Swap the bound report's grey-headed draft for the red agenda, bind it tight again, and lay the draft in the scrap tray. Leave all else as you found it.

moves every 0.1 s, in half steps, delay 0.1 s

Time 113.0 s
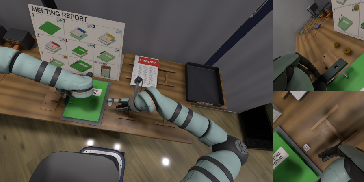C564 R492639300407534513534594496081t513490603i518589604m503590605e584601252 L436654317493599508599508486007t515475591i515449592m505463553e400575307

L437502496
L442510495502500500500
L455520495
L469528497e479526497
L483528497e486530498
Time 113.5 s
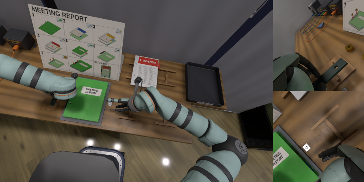C564 R492639300407534513534594496081t513490603i518589604m503590605e584601252 L421657316494599509599508486007t515475591i515449592m505463553e387575305

L491526497e498522500
L496520499e506512501
L498512498e509506503
L500506498e509500503
L500502498e511498502
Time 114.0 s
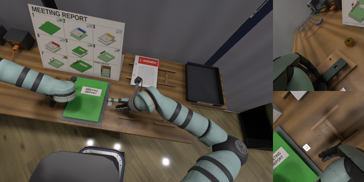C564 R492639300407534513534594496081t513490603i518589604m503590605e584601252 L419664316493599509599508486007t515475591i515449592m505463553e387580305

hold
hold
Lt501495498i501505498
L498498498500498500500t500499500i500501500
L498498498500496500500t500501500i500499500
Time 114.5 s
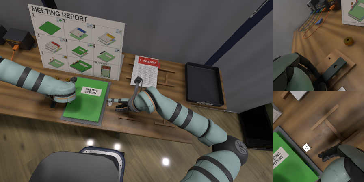C564 R492639300407534513534594496081t513490603i518589604m503590605e584601252 L419664316493599509599508486007t515475591i515449592m505463553e388579305

L500494498500496500500t500502500i500498500
L500482498497496496500t500503500i500497500
L498470500493496495500t499504500i499495500m500500501
L498458500491498493500t499506500i499492500m500501505
L498452500490500491500t499503500m500502506
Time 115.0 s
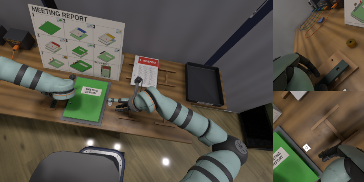C564 R492639300407534513534594496081t513490603i518589604m503590605e584601252 L419661316495600507599506490012t515478591i515446592m505463553e386577305

L498460498491500493500m500501506
L498472498493500497500m500500505
L498484498
Lm500499502
L500498500
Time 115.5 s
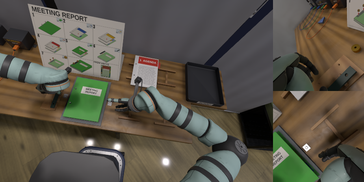C564 R492639300407534513534594496081t513490603i518589604m503590605e584601252 L419652316500600500599500490017t514482591i514439592m505464561e381570303

Lm500500501
L500498498500500498500
Lt500502503i500497504m500500504
Lt501509510i500488511m499496519
Lt501520513i502478512m498477536
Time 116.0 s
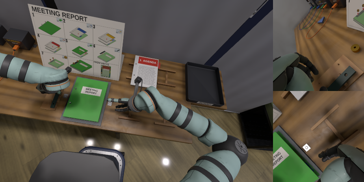C564 R492639300407534513534594496081t513490603i518589604m503590605e584601252 L419652316500600500599500490018t514482591i514438593m505464563e381570303

Lt501524509i503479507m498456537
Lt499520503i504485501m499453523
Lt498511500m500469507
Lm500484500
hold
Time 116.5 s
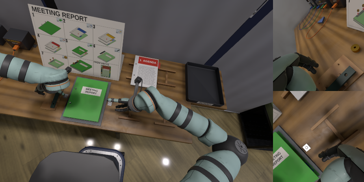C564 R492639300407534513534594496081t513490603i518589604m503590605e584601252 L419652316500600500599500490081t514509604i517412604m503417606e381570303

hold
hold
hold
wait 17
R491506497499500492500t500501501i500499501m500498500
R481516495497500484500t500507501i500493501m500493500
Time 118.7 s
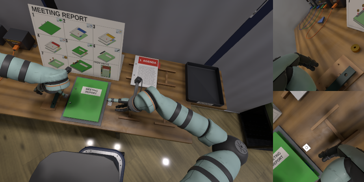C564 R491639300407535513535594495081t513490603i518589604m503590605e584601252 L419652316500600500599500490081t513510603i518411604m503410605e381570303

R471526495498500474500t500511501i500488501m500488500
R463536494497502466500t500515501i500490500m500488500
R458540493494502464500t500513500i500494499m500488500
R460540492494502464500t500512500i500493499m500488500
R462536492497500468500t500512500i500490500m500488500
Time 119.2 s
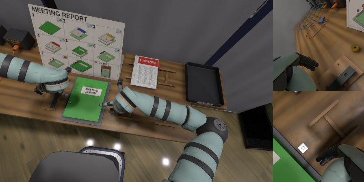C564 R482651298422562511561578491052t513508605i518574606m503572605e569601270 L419652316500600500599500490081t513510603i518411604m503410605e381570303

R465534494497500472500t500512500i500489500m500488500
R469528497497500484500t500504500i500488500m500495500
R474522500499500494500t500503500i500495500m500495500
R482514501t500499500m500499500
R486504500t501511498i500494499m500495499
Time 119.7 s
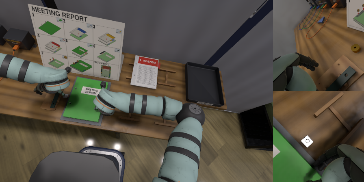C564 R475659298432572510571569490031t513517605i518561606m504561605e558602278 L419652316500600500599500490081t513510603i518411604m503410605e381570303

R488496500500500502500t500502500i500498500m500498500
R490492500501500504500t500508498i500493498m500497499
R490488500501500508500t499498500i501500500m500500501
R492486501502500510500i500501500
R497484505503500516500t500496501m500501500
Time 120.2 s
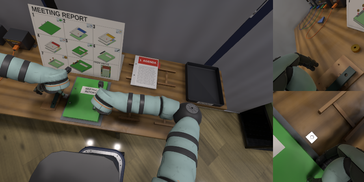C564 R471658299429569510569572490022t513523604i518557605m504558605e556603279 L419652316500600500599499490081t513510603i518411604m503410605e381570303

R502484510504500522500
R505486517505500528500
R508488525505500534500
R511490531506502536500
R511490531506502536500
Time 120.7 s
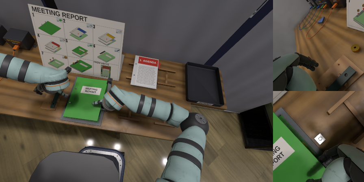C564 R472654304414549512549587493027t513520604i518559605m504559605e563609272 L419652316501600500599499490081t513510603i518411604m503410605e381570303

R511492529506500536500
R511494529506500536500
R508496525505500530500
R507496515503500520500
R503496508504500510500
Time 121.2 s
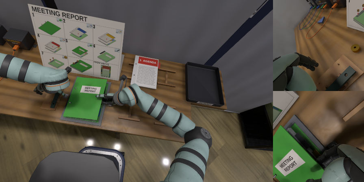C564 R474652312403520514520598497027t513520604i518559605m504559605e569617261 L419652316500600500599500490081t513510603i518411604m503410605e381570303

hold
hold
hold
R499500496t500505500i500495500m500495500
hold
R500502498t500505500i500495500
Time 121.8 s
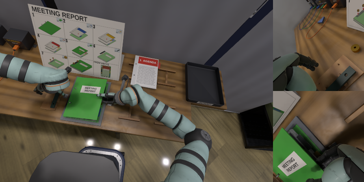C564 R475652313403518514518598498021t513523604i518556605m504556605e570619260 L419652316500600500599500490081t513510603i518411604m503410605e381570303

R500502498t500504500i500495500m500495500
R500502498t500504500i500495500m500495500
R500502498t500504500i500495500m500495500
R502502498t500504500i500495500m500495500
R502502498t500504500i500494500m500495500
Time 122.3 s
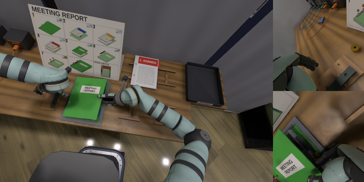C564 R475653313403518514518598498010t513528604i518550606m504550605e570619260 L419652316500600500599500490081t513510603i518411604m503410605e381570303

R500502498t500504500i500494500m500495500
R500502498t500505500i500494500m500495500
R500502498t499505500m500495500
R500500498t500501499m500499499
Rt502518492i499487494m500495496
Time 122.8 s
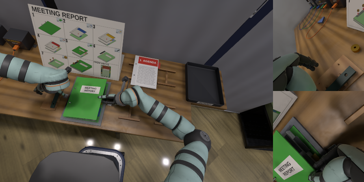C564 R475655313403518514518598498000t513532605i518544606m503544606e570620259 L419652316500600500599500490081t513510603i518411604m503410605e381570303

Rt505533481i498477487m501489493
Rt507541470i496471480m501486491
Rt507540471i496472481
Rm500486492
hold
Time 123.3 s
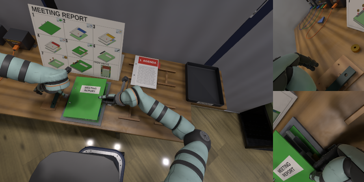C564 R475655313403518514518598498000t513534604i518543605m504543604e570620259 L419652316500600500599500490081t513510603i518411604m503410605e381570303

Ri497471481
R500494498
R498492498
R498488498500500502500
R498484498501500504500
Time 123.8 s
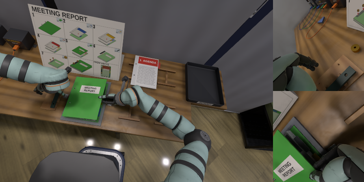C564 R475654313403517514517598498000t513535604i518543605m503543605e570619259 L419652316500600500599500490081t513510603i518411604m503410605e381570303

R498482498501500506500
R500480498502500510500
R500480498502500510500
R502478498501500508500
R502480498501500506500
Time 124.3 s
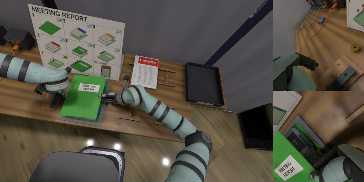C564 R475649313402511514511599499000t513535604i518543605m503543604e571620258 L419652316500600500599500490081t513510603i518411604m503410605e381570303

R499484496
R499490496500500502500
R500494498
hold
hold
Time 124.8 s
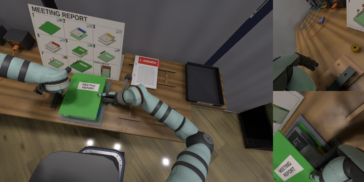C564 R475647313401509514509600499000t513535604i518543605m503543604e571619257 L419652316500600500599500490081t513510603i518411604m503410605e381570303

R513498496
R529496491500500498500
R552496485499500496500
R574496480501500496500
R590496477501502496500
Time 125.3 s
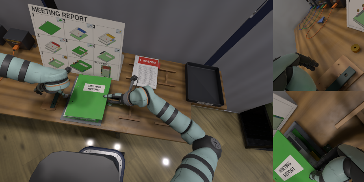C564 R484647311402511514511599499000t513535604i518543605m503543604e576617254 L419652316501600500599499490081t513510603i518411604m503410605e381570303

R593496477501500494500
R593496477501500494500e539468443
R595496476499500494500
R595496476499500494500
R593496477501500494500
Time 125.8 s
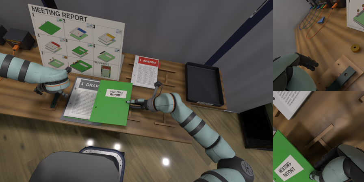C564 R511647305403516515517599499000t513535604i518543605m503543604e589607237 L419652316500600500599500490081t513510603i518411604m503410605e381570303

R593496477501500494500t506538472i497470480
R593496477499500494500
R593496475499500494500
R595496476501500494500
R593496477501500494500
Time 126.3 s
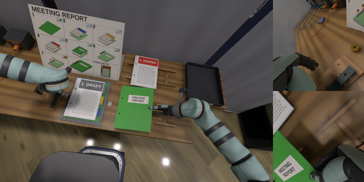C564 R538647298404522516522597499000t513535603i518543605m503543605e595594223 L419652316500600500599500490081t513510603i518411604m503410605e381570303

R593496477499500494500
R593496477501500494500
R590498477501500494500
R582504479
R572512480499500496500
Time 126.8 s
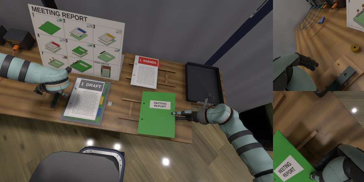C564 R564647292405527516527596500000t513535603i518543605m503543605e596585215 L419652316500600500599500490081t513510603i518411604m503410605e381570303

R556520485
R539524488
R521522493
R510518496
R502510498
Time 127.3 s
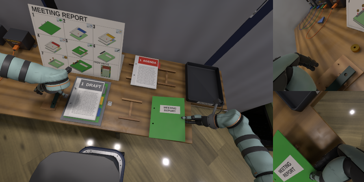C564 R577654290405528516529596499000t513535603i518543605m503543605e596588215 L419652316500600500599500490081t513510603i518411604m503410605e381570303

R497504496
hold
hold
hold
R498498500499500492500t503524488i498482491m501492496
R498500500495500485500t500502499i500498499m500499499
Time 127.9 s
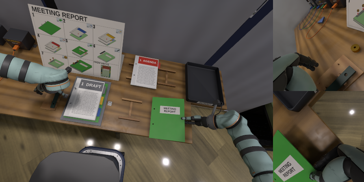C564 R577655289406529516530596499000t513535603i518543605m503543605e596588215 L419652316500600500599500490081t513510603i518411604m503410605e381570303

R496502501490498477500t500499500i500501500m500501500
R496504501489498471500t500499500i500501500m500501500
R498506500491500467500t500499500i500502500m500502500
R500506498493500467500t500498499i500502499m500502499
R500506498495500466500t500492500i500509499m500508499
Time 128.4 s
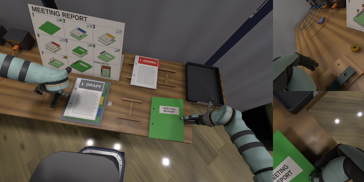C564 R577658290415551512550586492001t513532604i518545606m503546605e596585217 L419652316500600500599500490081t513510603i518411604m503410605e381570303

R500506498497500468500t500489500i500512499m500511500
R502504498498500474500t500493501i500509500m500508501
R504502497497500482500i500503501
R508500497498500488500m501500500
R512494496t500501500i500499500
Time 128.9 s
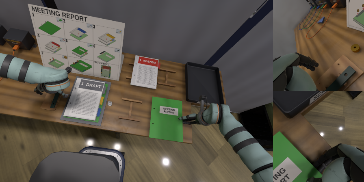C564 R579661290430571510570570489021t513522604i518556605m503556605e596582219 L419652316500600500599500490081t513510603i518411604m503410605e381570303

R513480496500500502500
R513466496501500508500
R513456496502500512500
R512452496502500514500
R510460496502500510500
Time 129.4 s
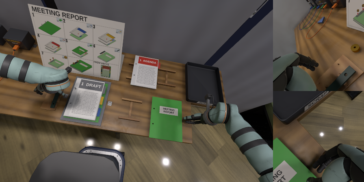C564 R583655289428569510568572490019t513523604i518555605m504556605e596578217 L419652316500600500599500490081t513510603i518411604m503410605e381570303

R508472497501498508500
R502484498
hold
hold
R488494502t500501500i500498500m500498500
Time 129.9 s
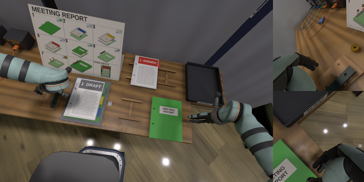C564 R584649289424564510564577491019t513523604i518555605m504556605e596575216 L419652316500600500599500490081t513510603i518411604m503410605e381570303

R473490506t500504499i500497499m500499499
R450490514t501515495i499491497m500495498
R429490522500502498500t500502500i500499500m500499500
R413492526t501510497i500494498m500497499
R406494530t502517493i500489496m500494498
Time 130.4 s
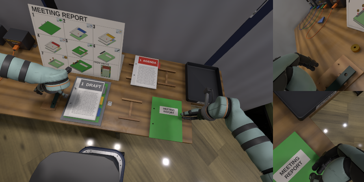C564 R572648293425565511564576490008t513531602i518550604m504553604e596577218 L419652316500600500599500490081t513510603i518411604m503410605e381570303

R402496530500500498500t500499501i500501501m500500501
R402498530t499489504i500507503m500503502
R402498530
R402498530500500498500
R402496530
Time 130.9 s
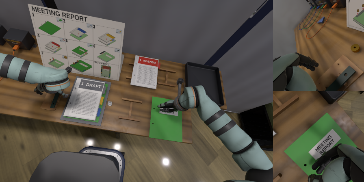C564 R542648303426567511566575490013t513527604i518552605m504553605e593591235 L419652316500600500599500490081t513510603i518411604m503410605e381570303

R402496530502500498500
R404498530t500499500
R404498530
R402498530500500498500
R402498530
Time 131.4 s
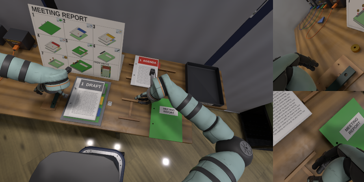C564 R518648311427568511567574490015t513526605i518553605m504553605e585598251 L419652316500600500599500490081t513510603i518411604m503410605e381570303

R404498530500500498500
R404498530e428522568
R408498529502500498500
R417498526
R440498518
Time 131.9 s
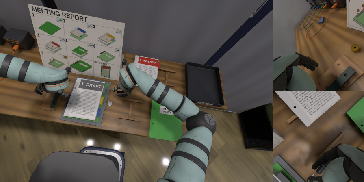C564 R489649321429570510569572490015t513526605i518553605m504553605e563604274 L419652316500600500599500490081t513510603i518411604m503410605e381570303

R461496510
R482496503
hold
hold
hold
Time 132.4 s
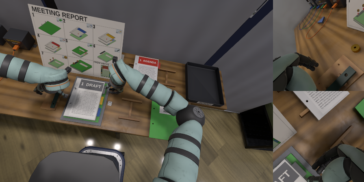C564 R484648322429570510569572490015t513526605i518553605m504553605e558604277 L419652316500600500599500490081t513510603i518411604m503410605e381570303

R500498498
hold
R502498498
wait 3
R494508501499500496500
R488520502499500494500
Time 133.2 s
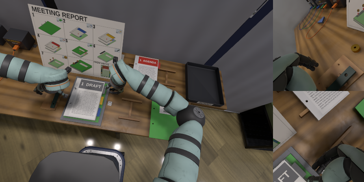C564 R484649323429570510569572490015t513526605i518553605m504553605e557604277 L419652316500600500599500490081t513510603i518411604m503410605e381570303

R482530503499500494500
R480538503499500492500
R483536505501500492500
R484528503501500494500
R486518500
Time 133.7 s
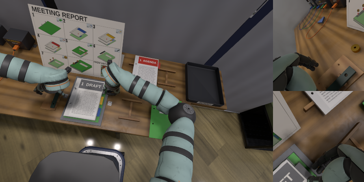C564 R480658324434574509573567489015t513526605i518553605m504553605e552606280 L419652316500600500599500490081t513510603i518411604m503410605e381570303

R488508500500500500500
R488502498501500504500
R488496498501500506500
R490492500501500508500
R494486499502500512500
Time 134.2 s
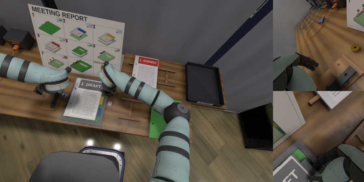C564 R476660324432573510572568489015t513526605i518553606m504553605e549609280 L419652316500600500599500490081t513510603i518411604m503410605e381570303

R496482499503500520500e516524483
R494482499504500526500
R489484496505500532500
R486486490506500536500 L500496498
R487488480505500534500
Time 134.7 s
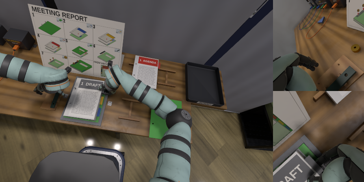C564 R473656324418555512555583492015t513526605i518554606m504554605e554617273 L419652316500600500599500490081t513510603i518411604m503410605e381570303

R487488472505500532500
R488488463505500532500
R491490459505500530500
R492492465504500524500
R494492475503500518500
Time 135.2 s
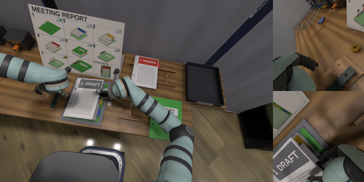C564 R470653317406531514531595496015t513526605i518554606m504554605e559626263 L419652316501600500599499490081t513510603i518411604m503410605e381570303

hold
hold
R500498498i500499499
hold
R499498496500500502500t500503500m500498500
R500498498501500504500t500505500i500501500m500495500
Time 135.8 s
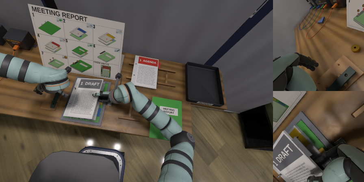C564 R469652314404523514523597497015t513526605i518553605m504554605e560630259 L419652316500600500599500490081t513510603i518411604m503410605e381570303

R502500498501500506500t500505500
R502502498501500508500t500505500m499500500e496516487
R502502498502500510500t500505500m500502500e495518485
R502502498501500508500t500505500e498514486
R502502498501500506500t500505500
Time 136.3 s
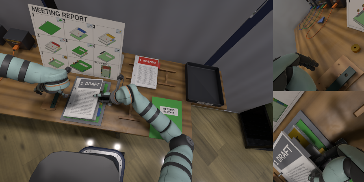C564 R470653314402517514517599498009t513532605i518554605m503552606e560633256 L419652316500600500599500490081t513510603i518411604m503410605e381570303

Rt501509497i500495499m500494498
Rt503522488i499485495m500489496
Rt505533476i499476488m500484492
Rt506535472i499475486m501483491
Rt506535473i499475486m501483491
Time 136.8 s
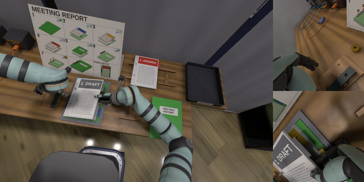C564 R470654314402514514514599498000t513539603i517551604m503551605e560634255 L419652316500600500599500490081t513510603i518411604m503410605e381570303

hold
Ri499476487
hold
hold
R498494498
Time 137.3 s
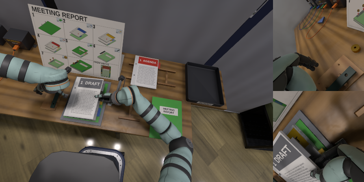C564 R470654314402514514514599498000t514539603i518549604m508550605e560634255 L419652316500600500599500490081t513510603i518411604m503410605e381570303

hold
hold
hold
R502496498501500508500
R502492498502500514500
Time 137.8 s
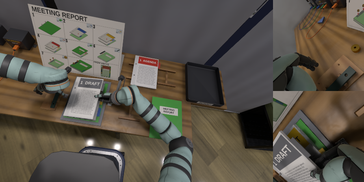C564 R470653314402514514514599498000t514539603i518549604m508550605e560634255 L419652316500600500599500490081t513510603i518411604m503410605e381570303

R502484498502500514500t507535473m496482491
R502476500502500514500
R502478498502500510500
R502482498m499484491
R500488498
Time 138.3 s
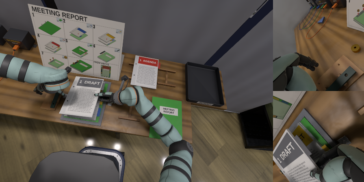C564 R470649314401503514503600500000t515539603i517550604m505549605e560636252 L419652316500600500599500490081t513510603i518411604m503410605e381570303

Rm501487493
Ri499475487m503491496
hold
R502496498t502535473i499474486m501490494
R513496494502500500500
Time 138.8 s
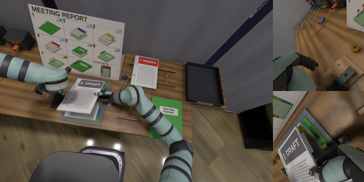C564 R470648314401503514503600500000t517539603i518551604m503547604e561636252 L419652316500600500599500490081t513510603i518411604m503410605e381570303

R531496491506498497500
R559496486509496494500
R582496483513494494500t501534474m499489494
R596494480515494493500
R602494479517494491500e556472444
